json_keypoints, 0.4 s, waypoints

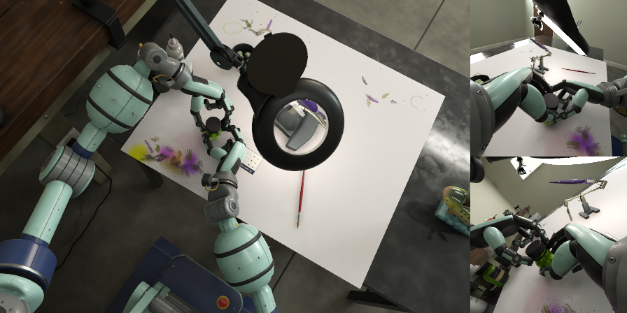R 611 186 33, 36 85 -38, 92 -39 0, 35, tips 14 20 124, 24 69 125, 5 69 125, -10 43 56. L 615 193 70, -41 -45 -79, -75 66 0, 37, tips 15 -19 124, 23 -72 125, 6 -71 125, -10 -40 66. Camera 311 -13 973, 28 12 -95, 55 -83 5
{"right": {"points": [568.3, 83.8, 78.4, 586.4, 196.8, 33.1, 636.6, 175.7, 33.2], "thumb": [14.4, 19.8, 124.1], "index": [23.7, 69.5, 125.1], "middle": [5.0, 69.1, 124.9], "ring": [-10.2, 42.7, 56.2]}, "left": {"points": [663.3, 247.6, 164.8, 593.2, 212.1, 69.7, 636.1, 174.0, 69.6], "thumb": [15.3, -19.5, 124.5], "index": [23.5, -72.3, 125.1], "middle": [6.1, -71.4, 125.1], "ring": [-9.8, -39.9, 65.5]}}

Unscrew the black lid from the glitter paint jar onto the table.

{"right": {"points": [568.4, 83.8, 78.0, 593.3, 194.0, 32.8, 630.0, 178.5, 32.9], "thumb": [17.0, 62.7, 106.2], "index": [21.1, 48.6, 118.2], "middle": [5.0, 47.9, 116.0], "ring": [-10.2, 42.2, 56.3]}, "left": {"points": [663.6, 247.6, 164.9, 594.7, 211.0, 69.8, 635.3, 175.0, 69.7], "thumb": [15.3, -18.2, 124.4], "index": [23.5, -65.7, 125.1], "middle": [6.6, -69.4, 125.3], "ring": [-9.8, -40.5, 65.4]}}
